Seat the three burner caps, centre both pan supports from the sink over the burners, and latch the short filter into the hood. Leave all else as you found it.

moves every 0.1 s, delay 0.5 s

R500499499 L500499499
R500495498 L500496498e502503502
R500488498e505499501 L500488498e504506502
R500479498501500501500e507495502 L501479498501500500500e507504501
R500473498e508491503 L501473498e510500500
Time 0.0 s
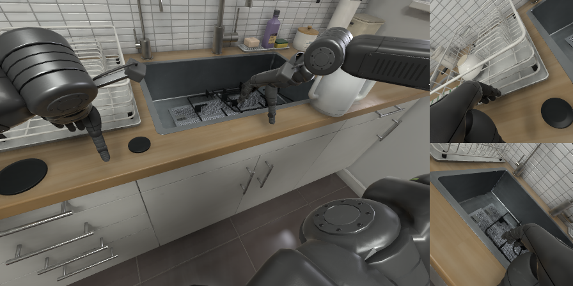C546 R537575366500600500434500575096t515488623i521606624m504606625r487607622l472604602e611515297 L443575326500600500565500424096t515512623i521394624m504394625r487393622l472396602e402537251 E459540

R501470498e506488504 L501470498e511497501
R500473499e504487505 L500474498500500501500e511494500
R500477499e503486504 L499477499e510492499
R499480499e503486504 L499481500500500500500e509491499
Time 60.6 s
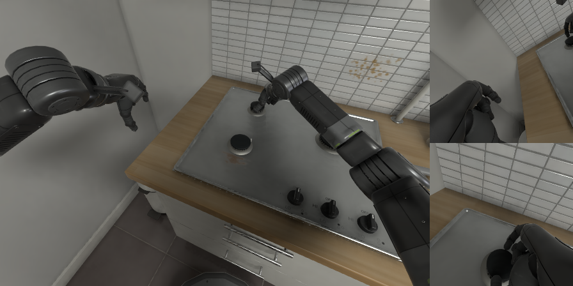C547 R540607404463591517541500591030t516516609i516578609m506545563r489543556l478542551e586579305 L452572350503597524486524404052t515499625i515407625m506457574r490460566l478461560e381564286 E500545

Rt500500501i500499500
Rt500499502i500501502
Rt500498503i500502503
Rt499497504i499503505
Rt499497505i500503505
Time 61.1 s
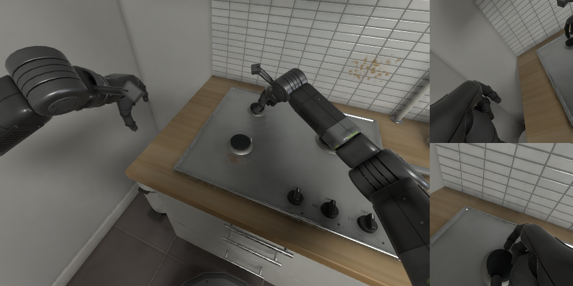C547 R540609405463591517541500591030t516516608i516578609m506545563r489543556l478542551e586579305 L452572350503597524486524404052t515499625i515407625m506457574r490460566l478461560e381564286 E500545

Rt498495508i500505508m500499504r500498503l501498502
Rt499496506i500505506m500500506r501497504l500499503
Rt500497503m500500506r500498507l501498506
Rt500498501m500500506r500499505l500500504
Rm500499505r500500504
Rl500500502
R500497499m500500502r500500502
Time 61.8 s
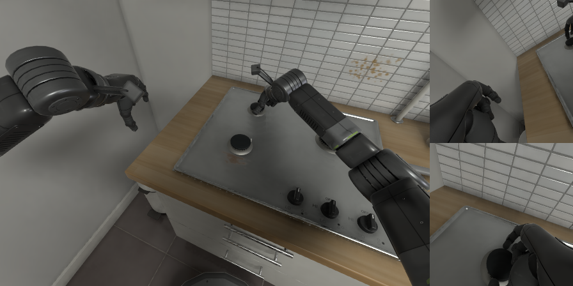C547 R540609404463591516541500591037t515511615i515582616m506544564r490543557l478542551e586579305 L452572350503597524486524404052t515499625i515407625m506457574r490460566l478461560e381564286 E500545

R500496499r500500502
R500493499m500500501l501500501
R500490499
R501485499
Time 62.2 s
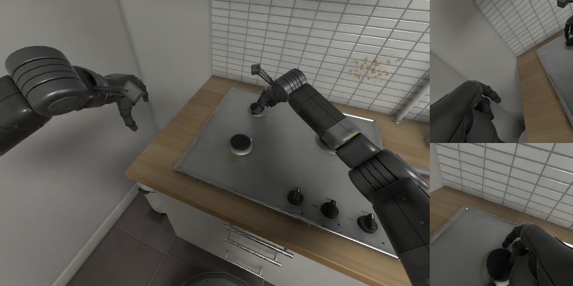C547 R540609404463591517541500591042t515508619i515586620m506544572r490540563l478540557e586579305 L452572350503597524486524404052t515499625i515407625m506457574r490460566l478461560e381564286 E500545

R501481499l500499501
R500475499
R500468499e501483506
R500461496501499499500
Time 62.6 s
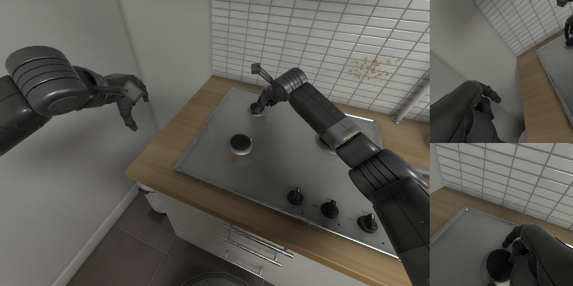C547 R540608404463591517541500591043t515507619i515586620m506544574r490540566l478540558e586579305 L452572350503597524486524404052t515499625i515407625m506457574r490460566l478461560e381564286 E500545

R502456492502498498500
R503457483505496495500
R505459474508493492500
R506464467510491490500
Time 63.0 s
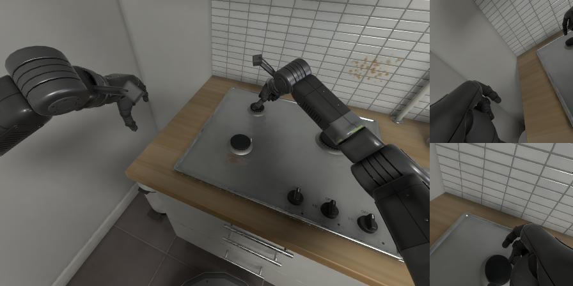C547 R540602404463591517541500591043t515507619i515586620m506543574r490540566l479539559e586576306 L452572350503597524486524404052t515499625i515407625m506457574r490460566l478461560e381564286 E500545

R506464464511491489500
R506465464511491489500e527490485
R506465464511490489500e526488485
R506465465511490489500e524489485
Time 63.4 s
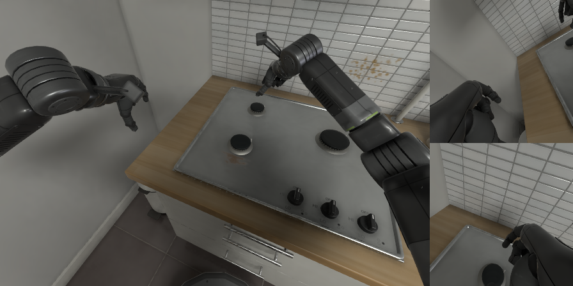C547 R540584401465592519538495592043t515507619i515586620m506543574r490540566l479539559e590569307 L452572350503597524486524404052t515499625i515407625m506457574r490460566l478461560e381564286 E500545

R505465464511490490500e523488485
R505465465511491490500
R506466465510491490500
R506469468509492490500
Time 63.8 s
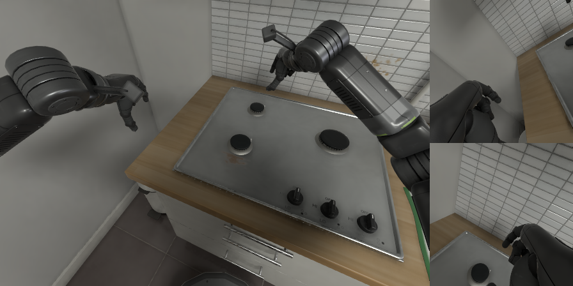C547 R543570388477592530525476594043t515507619i515586620m506543574r490540566l479539559e601567302 L452572350503597524486524404052t515499625i515407625m506457574r490460566l478461560e381564286 E500545

R505474473508493491500
R503479478507494493500
R502483483505495495500
R502489489503497497500
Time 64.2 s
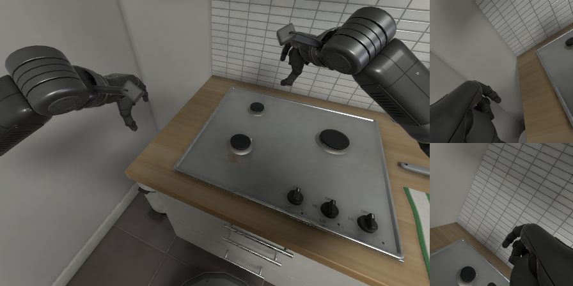C547 R545555374486589543507458591043t515507619i515586620m506543574r490540566l479539559e610561295 L452572350503597524486524404052t515499625i515407625m506457574r490460566l478461560e381564286 E500545

R501494495
hold
hold
hold
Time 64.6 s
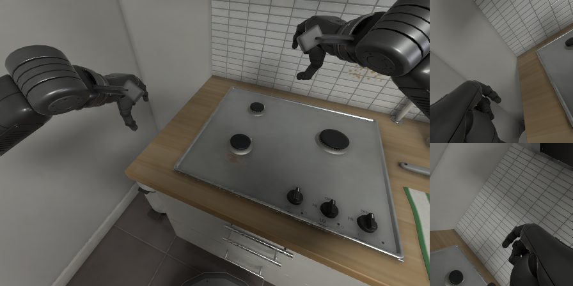C547 R548544363492585552492447585043t515507619i515586620m506543574r490540566l479539559e616557291 L452571350503597524486524404052t515499625i515407625m506457574r490460566l478461560e381564287 E500545

B500499500
B499497500
B497493499
B495490498
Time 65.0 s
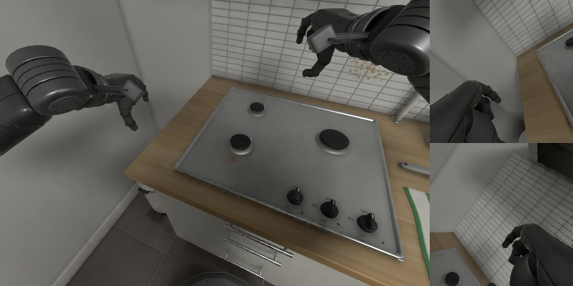C547 R548542361493584554489445583043t515507619i515586620m506543574r490540566l479539559e617556289 L452572350503597524486524404052t515499625i515407625m506457574r490460566l478461560e381564286 E500545

B493486498
B492482498
B490478497
B489475496
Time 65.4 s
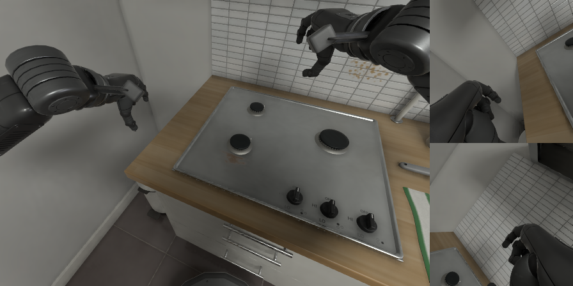C547 R548542361493584554489446583043t515507619i515586620m506543574r490540566l479539559e618556289 L452572350503597524486524404052t515499625i515407625m506457574r490460566l478461560e381564286 E500545

B488472496
B486468496
B484466496
B482462495
